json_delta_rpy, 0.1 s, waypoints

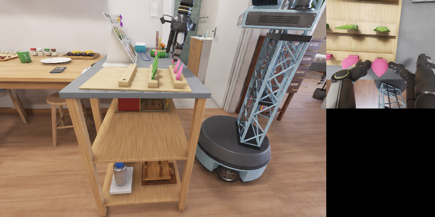R 461 425 943, 13 5 -99, 37 -93 0, 44, tips 0 -37 176, 30 107 171, 0 31 178, -30 110 169. Base. Camera 262 1193 1072, 27 -83 -48, -94 -33 5

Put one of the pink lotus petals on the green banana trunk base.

{"arm": {"position": {"x": 16.5, "y": -47.2, "z": 70.0}, "rotation": {"roll": -0.2, "pitch": -0.4, "yaw": -0.1}, "grip": 0.19, "thumb": {"thumb_x": 0.0, "thumb_y": 12.9, "thumb_z": -2.9}, "index": {"index_x": 0.0, "index_y": 1.0, "index_z": -1.0}, "middle": {"middle_x": 0.0, "middle_y": -15.8, "middle_z": -4.8}, "ring": {"ring_x": 0.0, "ring_y": -6.0, "ring_z": 4.2}}, "base": {"forward": 0.5, "left": 0.0, "turn_left": 0.0}}
